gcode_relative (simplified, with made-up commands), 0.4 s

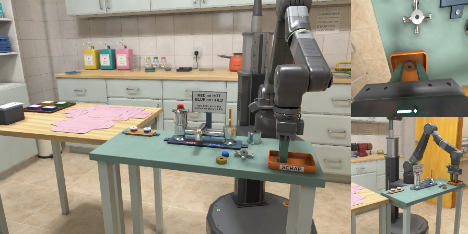R 543 -188 840, 0 0 -100, -91 42 0, 35. Camera 1239 -562 1175, -96 10 -27, 11 99 -3

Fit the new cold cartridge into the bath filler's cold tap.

G91 G1 X-7.8 Y-8.6 Z46.3
